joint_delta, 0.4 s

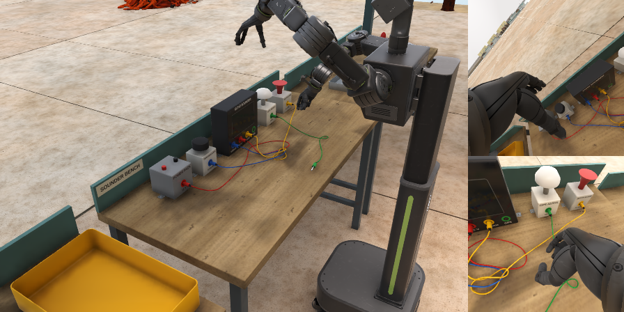R joints 87 43 -106 125 50 -74 147, 457 -87 160, 5 52 -85, 67 -65 -36, 13, tips 14 21 90, 14 58 92, 5 36 62, -8 34 55, -18 33 50. L joints -29 138 56 93 108 -72 43, 528 212 536, 0 0 -100, -100 0 0, 81, tips 13 10 103, 18 -89 104, 3 -90 105, -11 -90 102, -24 -88 86. Torso joints 796. Base. Camera -290 1558 973, 49 -71 -50, -84 -55 -3

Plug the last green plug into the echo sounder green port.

R461339370574265472519500t500500500i499500500m500500500r500500499l501500499 L500500500499500500499500 B500500500
